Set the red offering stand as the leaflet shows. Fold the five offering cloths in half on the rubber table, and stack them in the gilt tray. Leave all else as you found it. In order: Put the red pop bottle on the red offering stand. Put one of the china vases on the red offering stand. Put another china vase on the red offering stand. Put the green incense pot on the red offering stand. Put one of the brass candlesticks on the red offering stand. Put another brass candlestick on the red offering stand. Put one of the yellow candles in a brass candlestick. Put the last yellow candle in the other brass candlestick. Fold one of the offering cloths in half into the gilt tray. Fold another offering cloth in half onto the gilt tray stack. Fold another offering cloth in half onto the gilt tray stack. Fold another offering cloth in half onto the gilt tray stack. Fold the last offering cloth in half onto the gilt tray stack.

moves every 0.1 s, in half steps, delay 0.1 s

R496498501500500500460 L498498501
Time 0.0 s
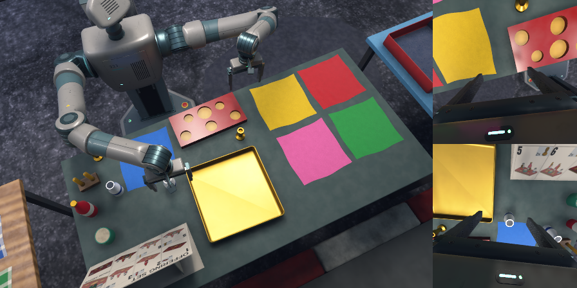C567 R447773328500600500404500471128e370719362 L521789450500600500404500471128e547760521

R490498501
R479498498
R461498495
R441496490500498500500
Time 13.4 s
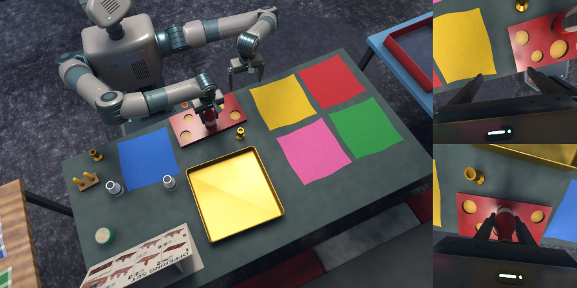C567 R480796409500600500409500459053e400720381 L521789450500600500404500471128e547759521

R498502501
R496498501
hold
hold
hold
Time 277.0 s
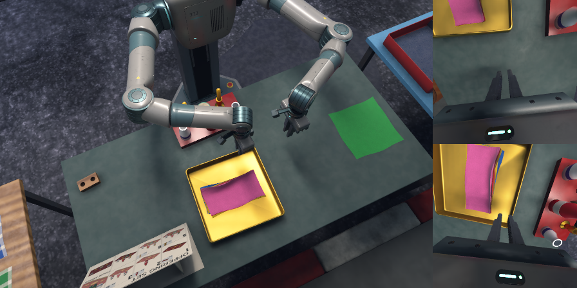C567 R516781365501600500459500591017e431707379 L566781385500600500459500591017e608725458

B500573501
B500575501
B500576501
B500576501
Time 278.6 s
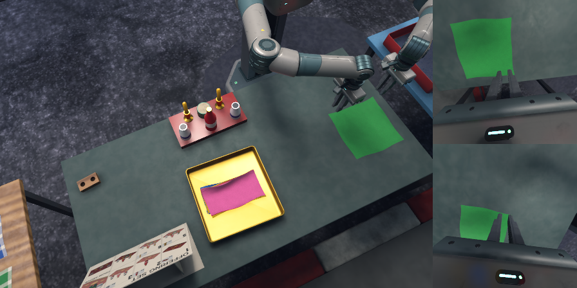C567 R617781412500600500458500591017e534707425 L667781431500600500458500591017e710725506

B500524501
B500517500
B500511500
hold
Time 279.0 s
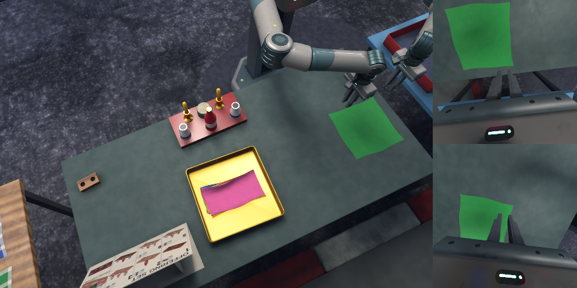C567 R629781417500600500458500591017e544707429 L679781437500600500458500591017e720725510

hold
hold
hold
hold
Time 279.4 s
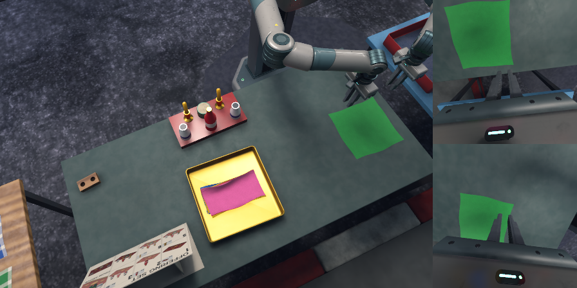C567 R630781417501600500458500591017e545707430 L679781437500600500458500591017e721725511

hold
R501506496500500500523 L503504495500500500523
R502514487 L504514486
R507528475500502500500 L507528475500502500500
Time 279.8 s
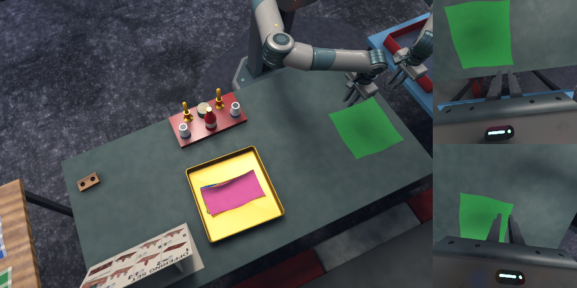C567 R630781417501600500458500591034e545707430 L680781437500600500458500591028e721725511

R512538463 L510540464
R515552452500502500500 L515550450
R517560443500502500500 L518560441500502500500
R518568441498504501500 L521566438
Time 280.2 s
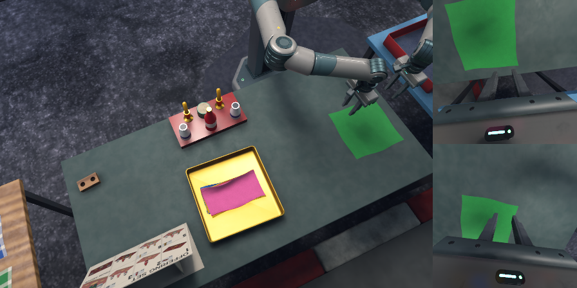C567 R632788411500600500459500591040e548712430 L681788431500600500459500591040e717728508

R518570441498504501500 L520570440498504499500
R517576449498504501500 L518574447498504499500
R512580461 L513580459498504499500
R508578477 L509578474
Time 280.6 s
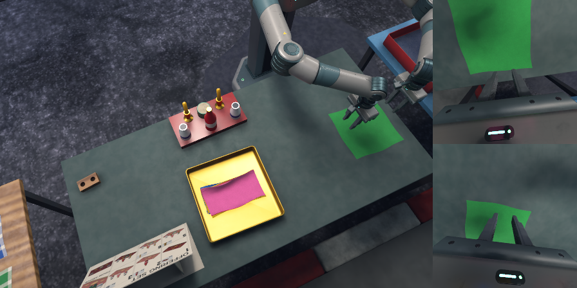C567 R635800401500600501461499592040e556720431 L685800420499600501461499592040e710734502

R503570489498502501500 L503572489498502499500
R501552498 L501554498
R498538501 L501538502
R499520502499502498500 L501520502e490508495
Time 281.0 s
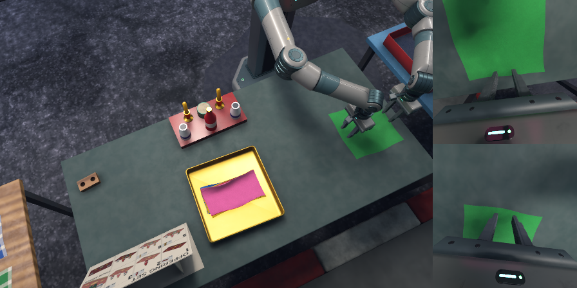C567 R636813397499600500462499592040e560728432 L686813416500600500462500592040e705740500

hold
hold
hold
L499498502
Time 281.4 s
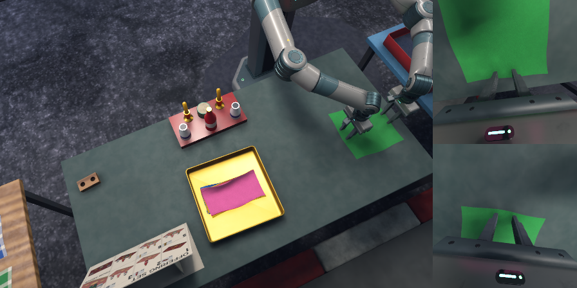C567 R636816397500600500462500593040e560729432 L686816416500600500462500592040e705741500

R499502502 L498502501
R499508502 L496508501
R499514502 L496512501
R499514502 L499512502
R499512502 L499510502
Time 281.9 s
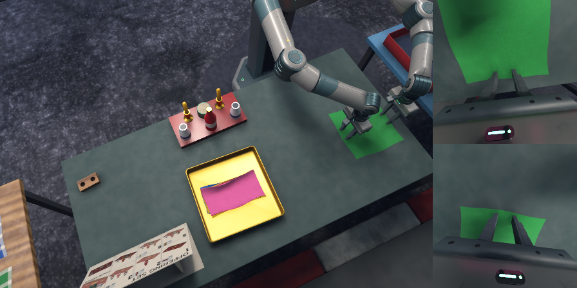C567 R636817397500600500463500593040e560730432 L686817416500600500462500592040e704742500

R499508502 L499506502
R499508502 L499506502
hold
R499506502
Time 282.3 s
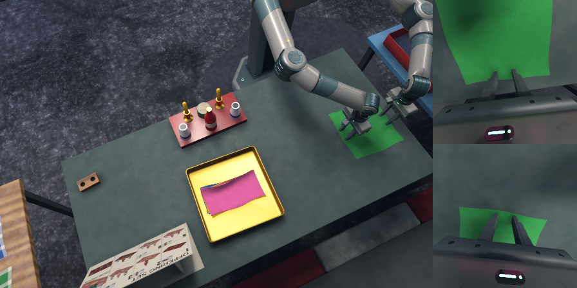C567 R636818397500600500463500593040e560731432 L686818416500600500462500592040e704742499

hold
hold
R499506502500500500493 L499504502500502500493
hold
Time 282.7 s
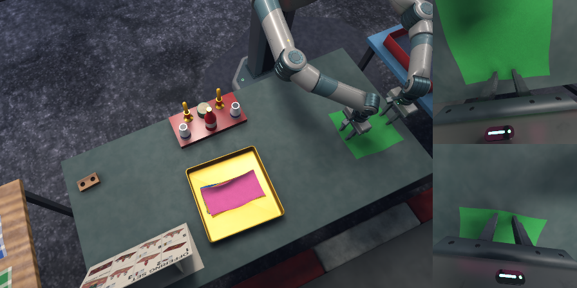C567 R636818397500600500463500593040e560731432 L686818416500600500462500592040e704743499

L499504502500500500493
R499504502500500500493 L499504502500500500500
L499502502500500500493
R499506502500500500493
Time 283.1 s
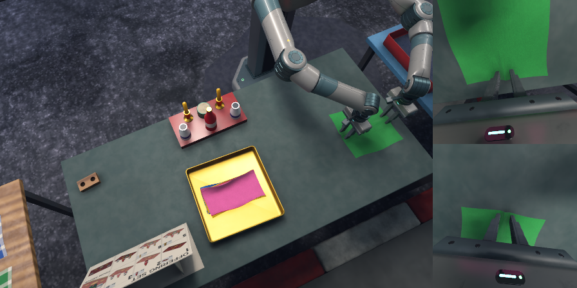C567 R636818397500600500463500593027e560731432 L686818416500600500462500593022e703743499

L499504502500500500493
R499504502500500500493
L499504502500500500494
R499506502500500500494
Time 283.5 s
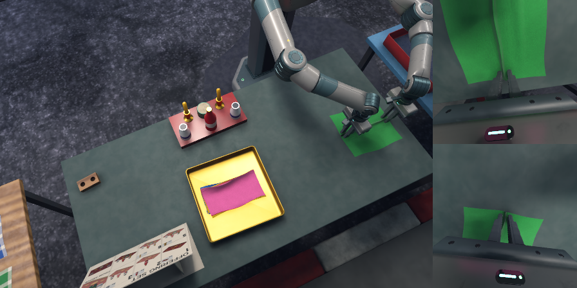C567 R636818397500600500463500593015e560731432 L686819416500600500462500593010e703743499

L499504502500500500497
R499506502500500500497
L499502502500500500497
R499504502500500500497 L499504502
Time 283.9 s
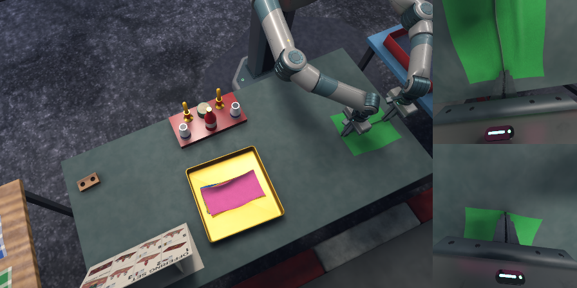C567 R636818397500600500463500593002e560731432 L686819416500600500462500592002e703743499

hold
R499506502
R499506502500500500504
L499502502501500502504
L499504502
hold
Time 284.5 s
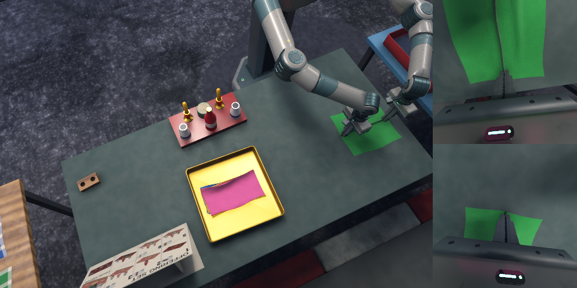C567 R636818397500600500462500593002e560731432 L686818416500600500462500592002e704743499

hold
hold
R499504502
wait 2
R499498502502502499500 L499496502499504498500
R499488502502506499500 L499486502499508498500
R498474501 L499472502
R498456501 L499454502500504500500
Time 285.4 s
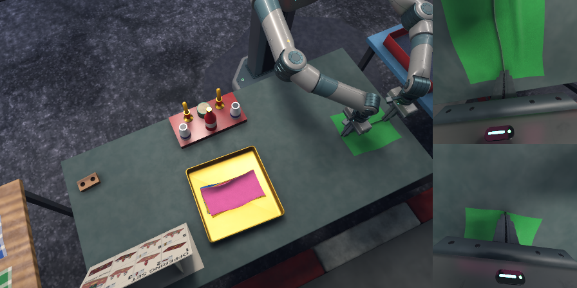C567 R636818397500600500464500593002e560731432 L686818416500600500464500593002e704742499

R498440501 L499440502
R500430500 L501430502
R502424499 L502424499
R501420498 L501422498
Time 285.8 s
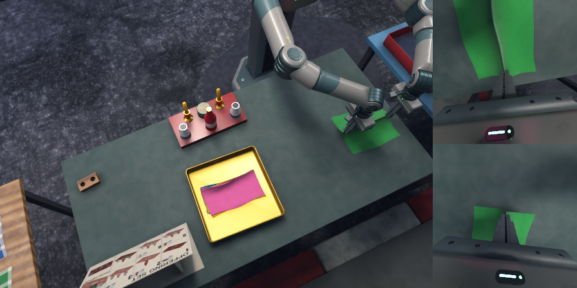C567 R636808397500600501465500594002e559726431 L686808416500600500465500594002e705738499

R501420496 L501418496
R500420494 L500420494
R502428491 L502426493
R502440493 L503442495
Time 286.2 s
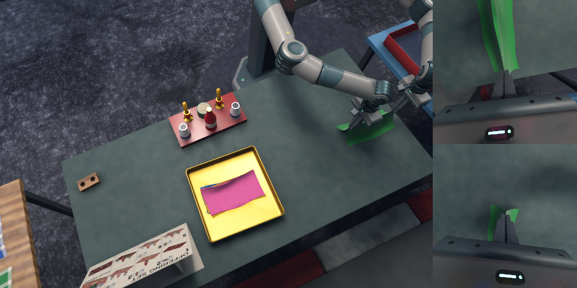C567 R636796396500600501465499594002e559719431 L686796415500600500465500594002e705731498

R499472502 L499472502e494478495
R496502514 L496504514e502502501
R489522528 L489522528e516514512
R486528537 L488526537
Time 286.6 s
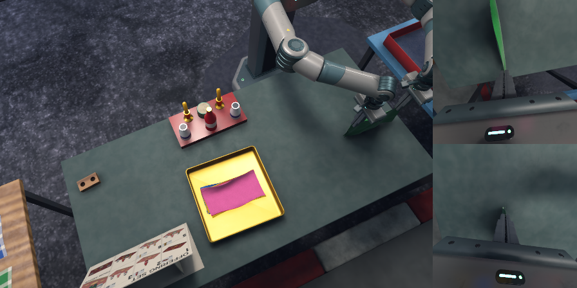C567 R636790396500600501465500594002e559715431 L686790415501600500465500594002e705727498

R484526544 L484526544
R484526546 L482528547
R484526544 L482528545
R484530544 L484530544
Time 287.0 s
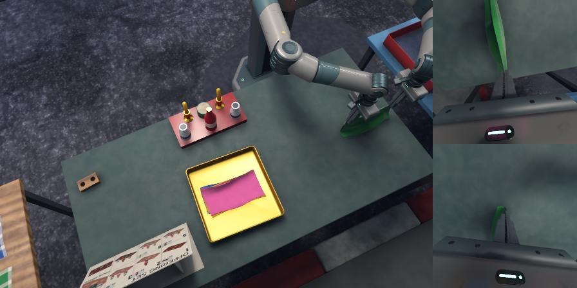C567 R634795403500600500465500594002e554717430 L684795422501600500465501594002e711731502

R483530542 L483532542
R483532542 L485532542
R485532542 L485532542
R483532542 L485532542
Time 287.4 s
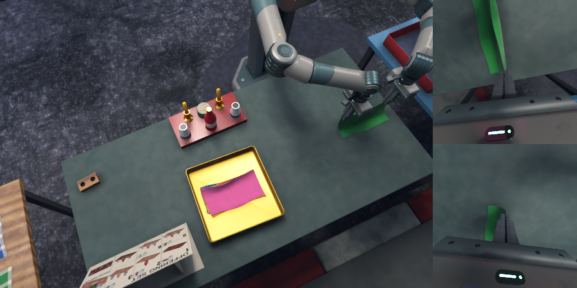C567 R631800409500600500465500594002e549720430 L681800428501600500465500594002e715735507

R483534542 L485532542
R484534540 L484534540
R484534540 L486536539
R486534537 L486534539
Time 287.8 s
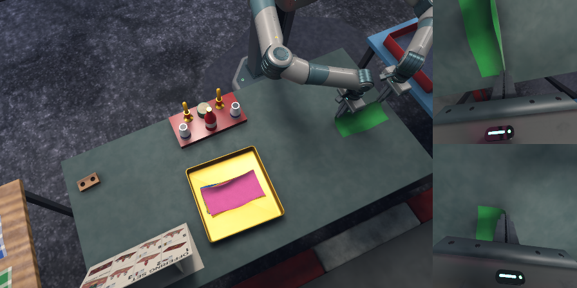C567 R629806416500600500465500594002e546723429 L679806435501600500465500594002e718739511

R484534538 L484536540
R486536537e498516501 L486534537
R487530533 L489530532
R491522526 L491524526
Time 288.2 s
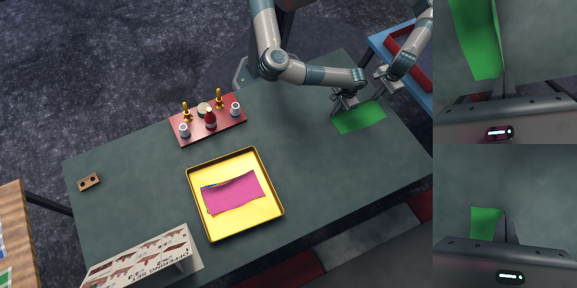C567 R626813423500600500465500594002e543726429 L676813442500600500465500594002e721744514

R493516519 L493516519
R494512514 L494512514
hold
hold
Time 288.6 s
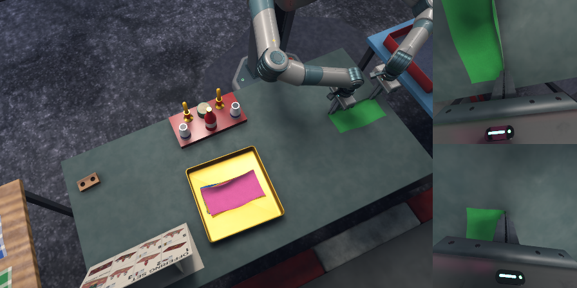C567 R625816426500600500465500594002e543727429 L675817445500600500465500594002e722746516

hold
R499498502
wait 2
R500490500 L500488500
R501478496 L501478496
R504460491 L504460491
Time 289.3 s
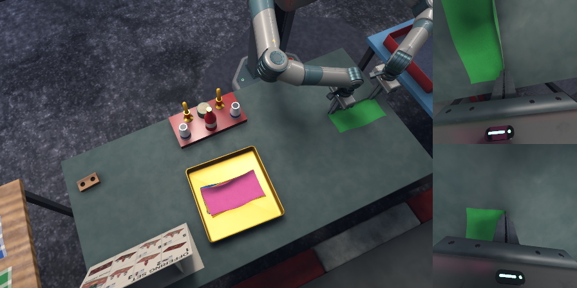C567 R625816426500600501465500594002e542727429 L675816445500600500465500594002e722746516

R504444486 L504446486
R507426481 L508428483
R508414477 L508414479
R510410476 L510408476
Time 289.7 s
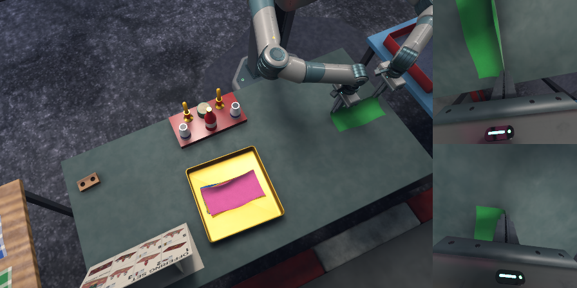C567 R626808424500600501465500594002e542723429 L676808443500600500465500594002e722742515

R511408474 L509406472
R512410469 L512410469
R513412465 L513412465
R515414458 L516414460
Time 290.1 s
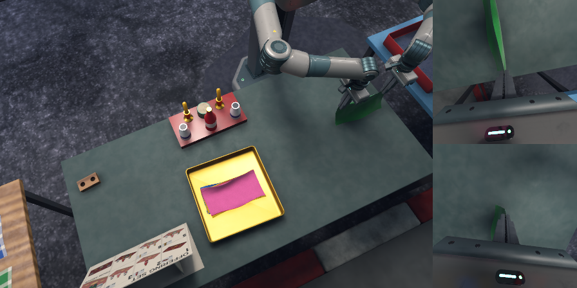C567 R628791418500600501465499594002e544715429 L678791437500600500465500594002e720733511

R516418456 L516418456
R516426456 L516428456
R516438460 L516438460
R512454469 L512452469
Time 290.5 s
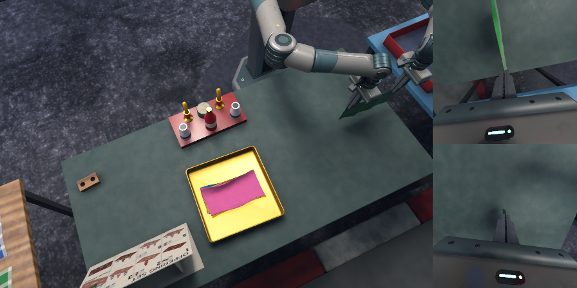C567 R631779411500600501465499594002e547708430 L681779430500600501465499594002e716725506

R508468479 L508466479
R504480491498500501500 L504480491
hold
hold
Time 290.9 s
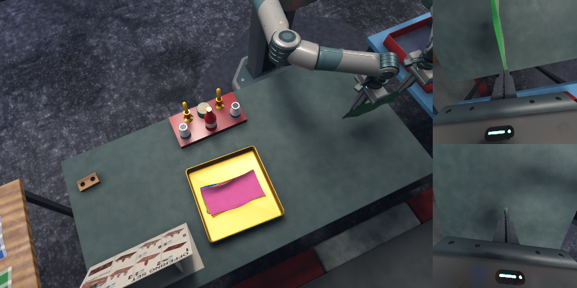C567 R633772407500600501465499594002e550705431 L683772426500600500465500594002e713721504

hold
hold
hold
hold
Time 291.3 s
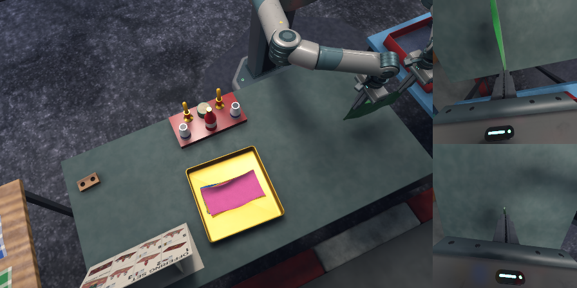C567 R633772407500600500465500594002e551705431 L683772426500600500465500594002e713720504

L499500502
hold
hold
hold
